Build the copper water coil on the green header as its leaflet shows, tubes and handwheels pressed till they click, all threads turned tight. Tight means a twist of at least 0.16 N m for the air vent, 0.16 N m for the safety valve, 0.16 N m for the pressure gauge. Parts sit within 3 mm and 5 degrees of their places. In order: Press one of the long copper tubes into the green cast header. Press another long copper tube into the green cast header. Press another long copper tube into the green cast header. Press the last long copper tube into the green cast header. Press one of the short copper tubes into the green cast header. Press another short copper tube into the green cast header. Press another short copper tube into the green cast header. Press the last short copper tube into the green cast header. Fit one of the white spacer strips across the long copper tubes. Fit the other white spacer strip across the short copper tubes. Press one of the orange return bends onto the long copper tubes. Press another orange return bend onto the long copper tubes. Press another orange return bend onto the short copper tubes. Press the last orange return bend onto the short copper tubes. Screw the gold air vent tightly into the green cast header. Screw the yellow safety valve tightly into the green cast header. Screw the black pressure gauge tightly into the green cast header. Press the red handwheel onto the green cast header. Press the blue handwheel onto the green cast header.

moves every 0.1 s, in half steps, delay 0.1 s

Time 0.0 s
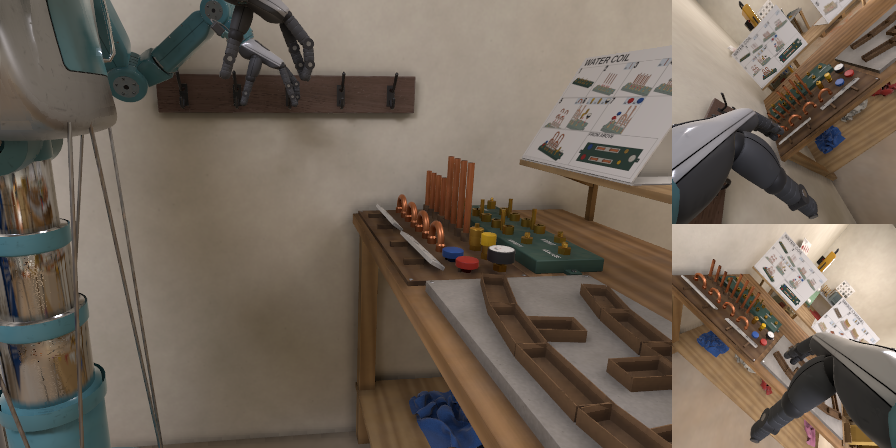C515 R474495433500600500599500516096t515488623i521606624m504606625e457454356 L462505531500600500401500484096t515512623i521394624m504394625e377492544

hold
R502502496t500506501i500494501m500494500 L497506487500500497500
R504504489t500511501i500489501m500488500 L492514467502500493500
R504506480498502501500t500511501i500488501m500488500 L475534453502500490500
R507506475500504503500t500512500i500488500m500488500 L456558450502500490500
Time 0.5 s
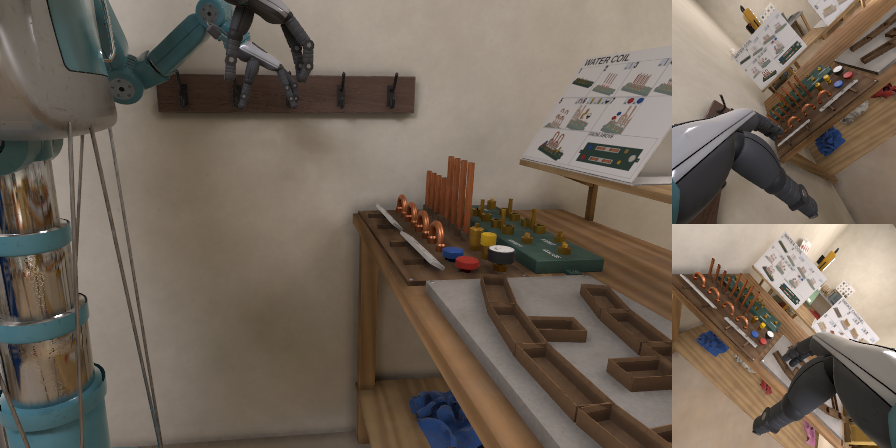C515 R474495432500600500599500516086t515496624i521597626m504598625e456454355 L461507527503600501401503484096t515512623i521394624m504394625e375493542

R509508471t500512500i500489500m500488500 L442576458499500498500
R511510467500504503500t500512500i500489500m500488500 L436582466498500513500
R514512461t500512500i500489500m500488500 L435586475497500521500
R515514460500504503500t500511500i500489500m500488500 L433588479497500521500
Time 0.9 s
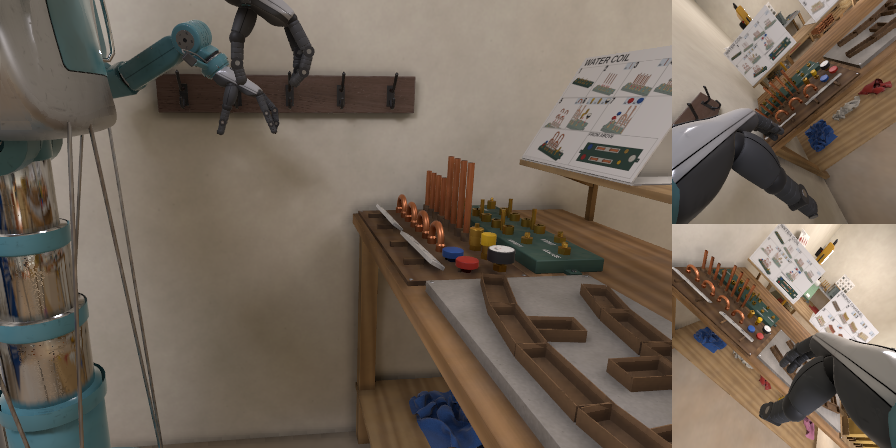C515 R476497426498600500599502513058t515510624i521583626m504583625e454454350 L449523519500600500401500483096t515512623i521394624m504394625e360496536

R514514456500504503500t500510500i500488500m500488500 L432586483496500520500
R514512456498506504500t500509500i500488500m500488500 L430586484497500518500
R514512456t500509500i500494500m500495500 L433586487498500515500
R514514456498504504500t500503500i500496500m500496500 L433586487498500515500
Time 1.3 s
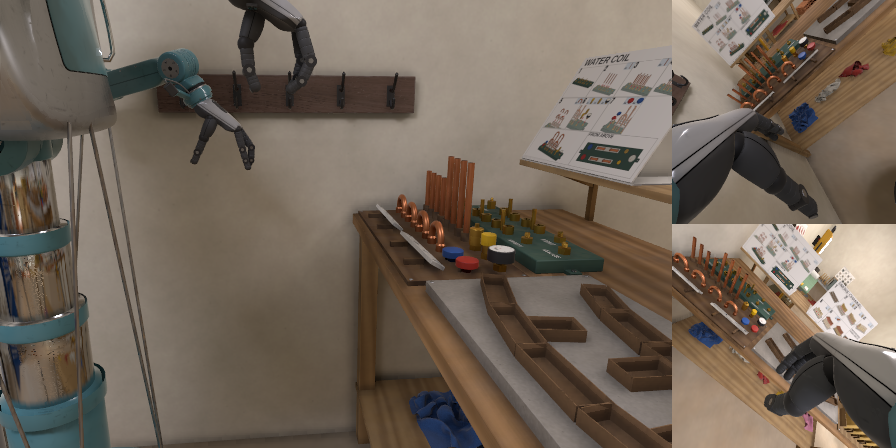C515 R479500417495600499599505510031t515522625i521568626m504568626e450453342 L435541515487599498402487484096t515512623i521394624m504394625e349496532

R514514456500504503500t500504500e479488468 L431586489498500515500
R514514456500506503500t500503499i500496499m500498499e481486469 L430586487498500515500
R516514454500506503500t501511497i500492497m500495498 L431586489498500515500
R516514454498504504500t500503500i500498500m500499500 L431586489498500515500
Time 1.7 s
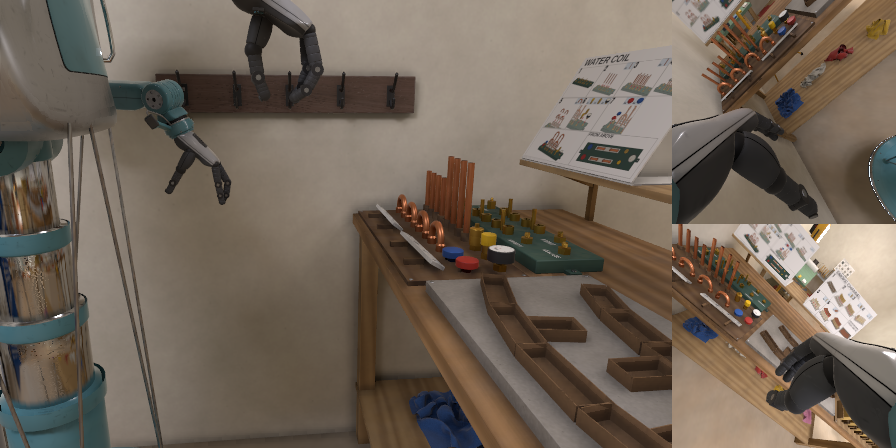C515 R482503407493600499600507507023t515527624i521564625m504566625e445451335 L420559512476597496404476484096t515512623i521394624m504394625e339494529

R514514456498504504500t500499501i500503501m500501501 L431588489498500515500
R516514457500504503500 L431586489498500515500
R516512457500504503500 L430586490498500515500
R514512456500506503500 L431586489496500514500
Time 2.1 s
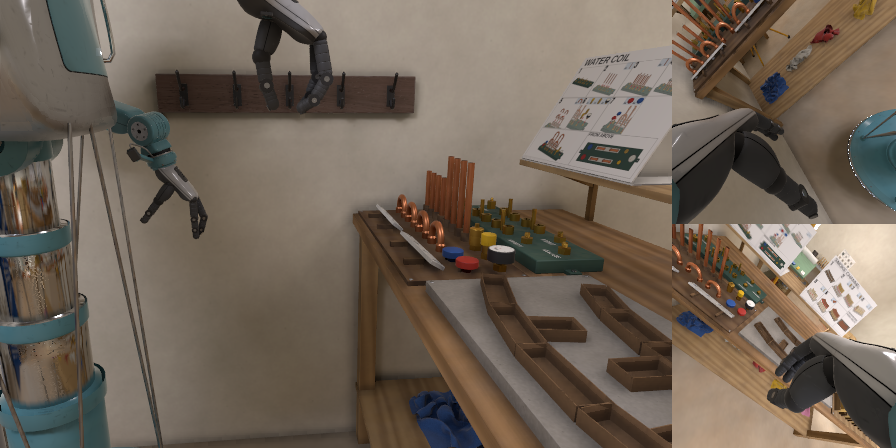C515 R486506398491600499599510504022t515529624i521565625m504566625e441450329 L405577510465594494408465485096t515512623i521394624m504394625e335493525

R514514456498506504500 L431586489498500513500
R514514456 L431586489499500514500
R514514456498504501500 L433584487498500515500
R514514456500504503500 L435582490498500515500
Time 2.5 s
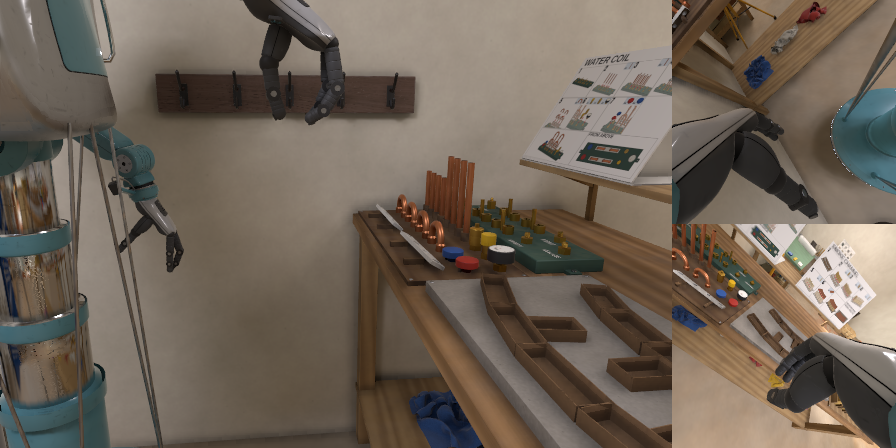C515 R489508389488599498599512501022t515528624i521566626m504566625e437449325 L390595507456589493412455485096t515512623i521394624m504394625e335495521

R514512458500504503500 L444570491499500511500
R512510463500504503500 L459552493499500508500
R510510469500504503500 L475532496
R509510474 L490514498
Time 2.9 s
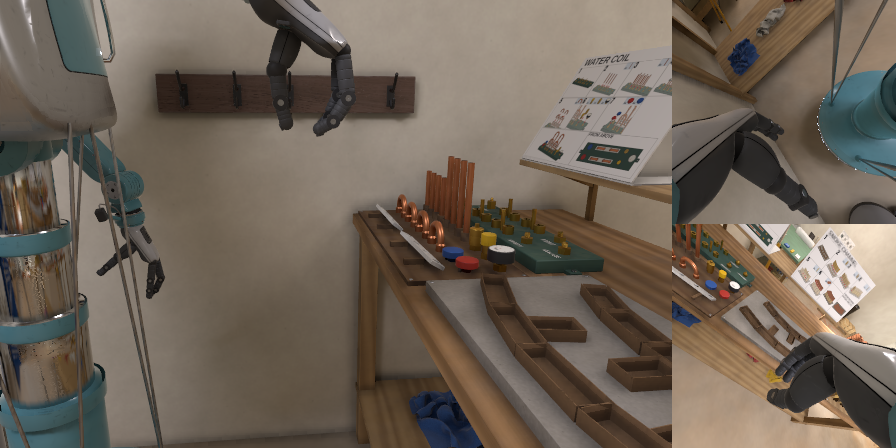C515 R491511380486599498599514498022t515528624i521566626m504566625e433448322 L379608505449585492416448486096t515512623i521394624m504394625e339498517

R508506479498502501500
R507504483498502501500 L502498499500500500500
R504502489
hold
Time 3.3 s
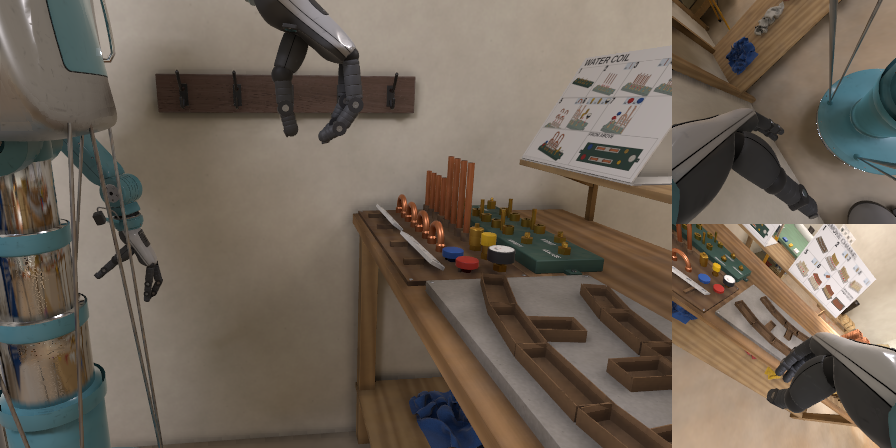C515 R493512376485599498599515496022t515528624i521566626m504566625e432447321 L379609505449585492416448486096t515512623i521394624m504394625e339498516

hold
hold
B502500503
B508500511
B517501522
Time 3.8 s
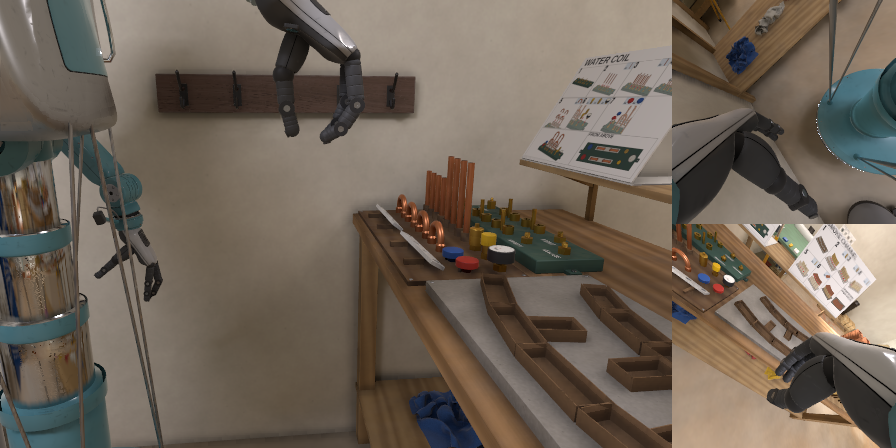C515 R494512377485599498599515497022t515528624i521566626m504566625e432447321 L379609505449585491416448485096t515512623i521394624m504394625e339498516

B526501532
B534502542
B541503552
B547504560
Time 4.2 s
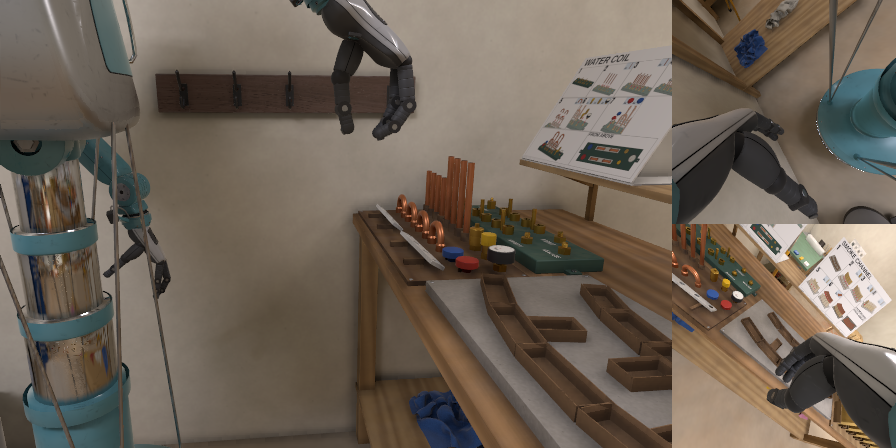C515 R512512393485599496599515507022t515528624i521566626m504566625e453447329 L384609508450585486418448476096t515512623i521394624m504394625e342498515

B551504566
B555505571
B558505575
B561506578
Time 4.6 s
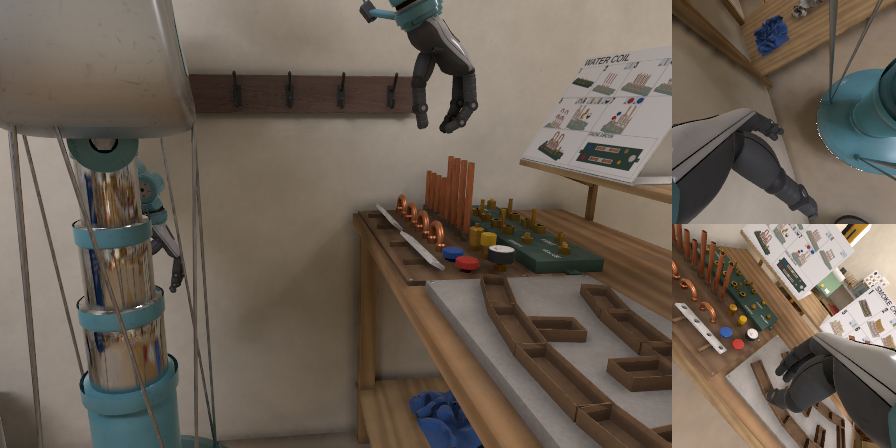C515 R540512430486599493595515527022t515528624i521566626m504566625e494447353 L391609516454585476425448460096t515512623i521394624m504394625e349498514

B561506578
B560506577
B558505575
B556505572
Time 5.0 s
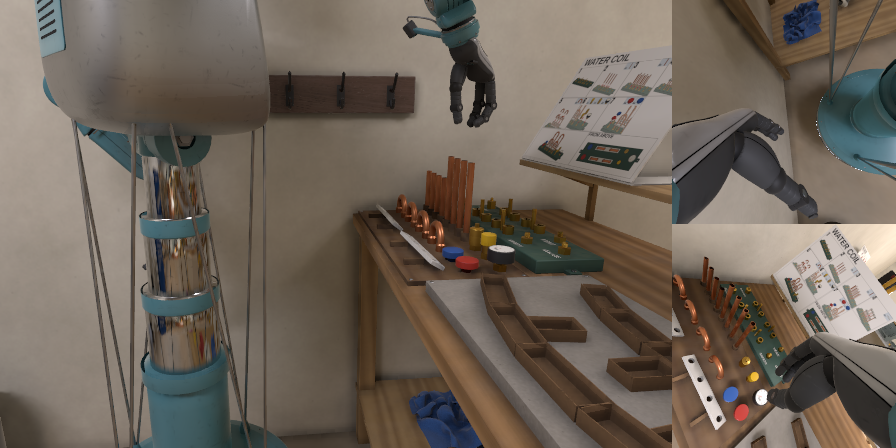C515 R563512478488599490586515549022t515528624i521566626m504566625e537447393 L398609526461585465436448443096t515512623i521394624m504394625e358498515

B552504567
B546504560
B540503552
B533502543
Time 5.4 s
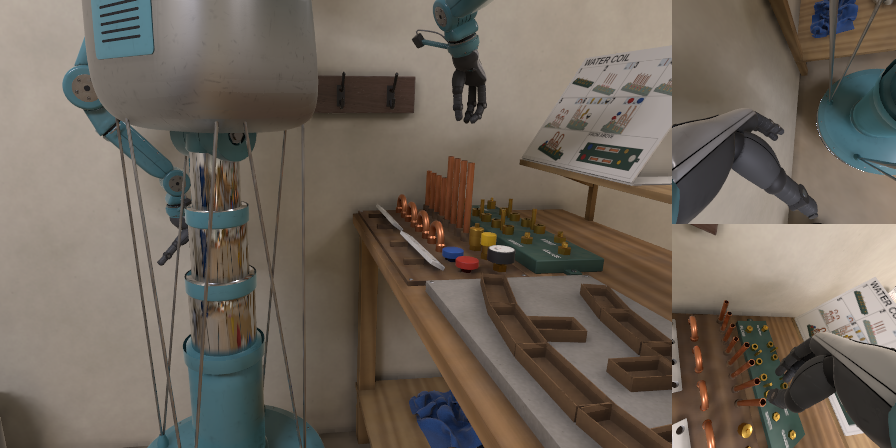C515 R573513521490599488574516565022t515528624i521566626m504566625e565447434 L402609536468585458449448432096t515512623i521394624m504394625e365498517

B526501533
L499500498 B518501523
B509501512
hold
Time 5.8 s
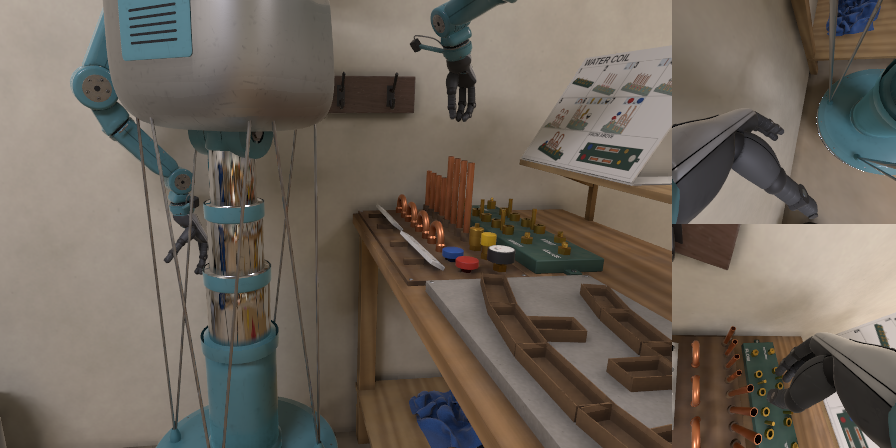C515 R575513542491599487568516571022t515528624i521566626m504566625e576447458 L403609541472585456455448428096t515512623i521394624m504394625e368498518

hold
hold
R501502502
hold
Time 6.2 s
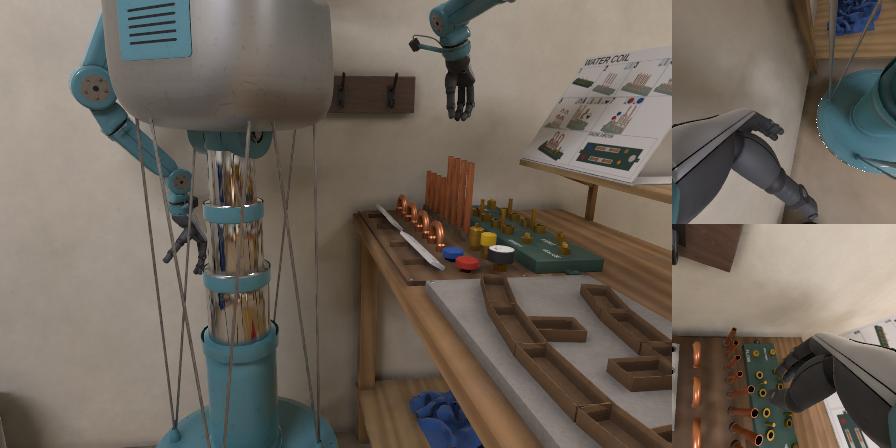C515 R574512541491599487568515572022t515528624i521566626m504566625e576447459 L402609540472585456455448427096t515512623i521394624m504394625e368498518

hold
L500500500
hold
hold
R500506500e497516497 L500504500
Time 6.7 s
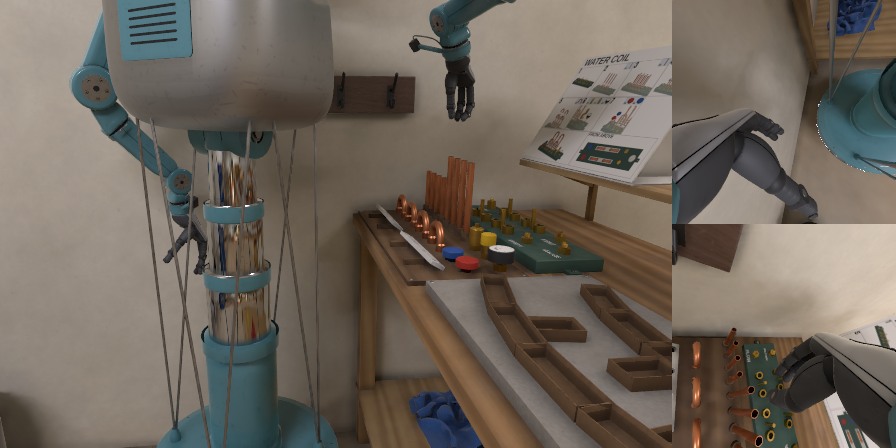C515 R574512542491599487568515572022t515528624i521566626m504566625e576447459 L402609541472585456455448427096t515512623i521394624m504394625e368498518

R500520500e493546495 L499518498e505518493
R500538500e490572495 L499536498e509534489
R500546500e489584494 L500546497e512544489
R500544500e489582494 L500544500e509544492
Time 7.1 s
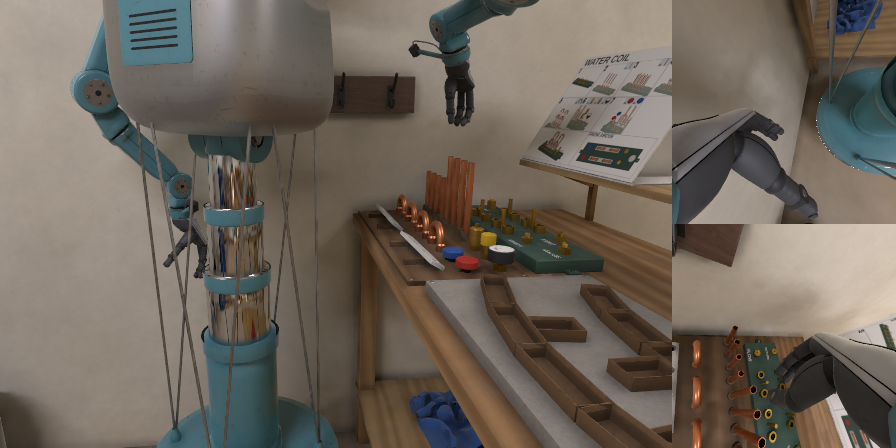C515 R574517542491599487568515572022t515528624i521566626m504566625e575455458 L402613540473585456455448428096t515512623i521394624m504394625e369502518

R500532500e490574495 L500534500e504538489
R500516500e489554496 L500516503e502522490
Re492528497
L500500500
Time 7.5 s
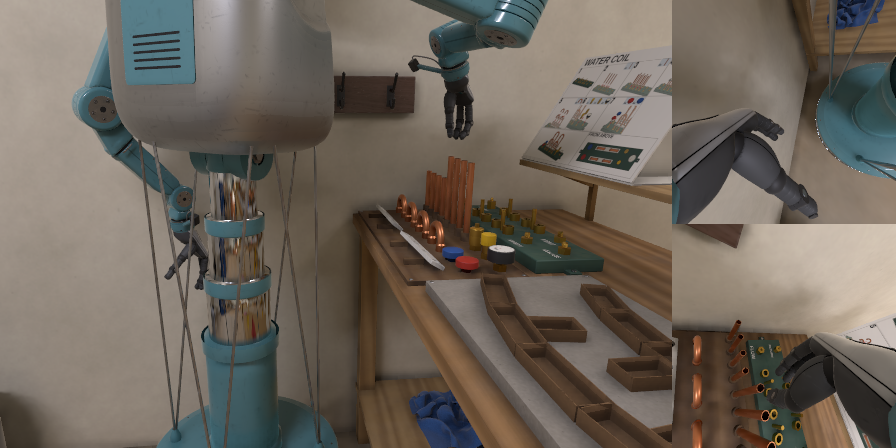C515 R574524542491599487568515572022t515528624i521566626m504566625e573470457 L402620541472585456455448428096t515512623i521394624m504394625e370509516

hold
hold
hold
R493516501
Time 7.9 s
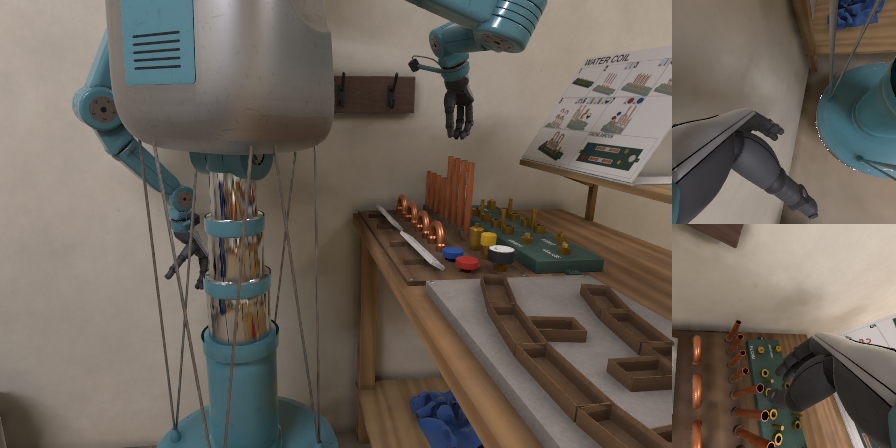C515 R574523542491599487568515572022t515528624i521566626m504566625e572471457 L402620541472585456455448427096t515512623i521394624m504394625e371509515

R487534501500502500500
R490562501
R498582501
R500600500
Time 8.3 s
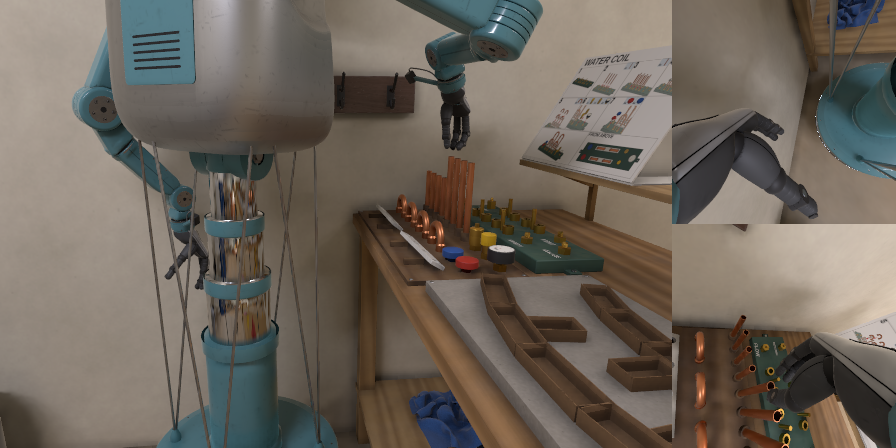C515 R573533542491599487569515571022t515528624i521566626m504566625e571474458 L402620541472585456455448427096t515512623i521394624m504394625e371509515

R500604500
R499594498
R500574500
R500550500
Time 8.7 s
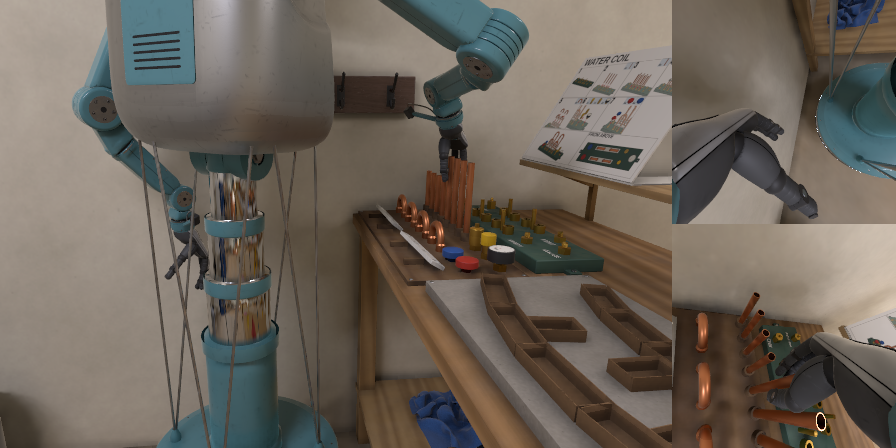C515 R573552542491599487569516571022t515528624i521566626m504566625e566483459 L402620541472585456455448427096t515512623i521394624m504394625e371509515

R499534498t500503500i500497500m500497500
R500522500t500506500i500495500m500495500
R500518500i500494500m500495500
R500512500t500505500i500494500m500494500
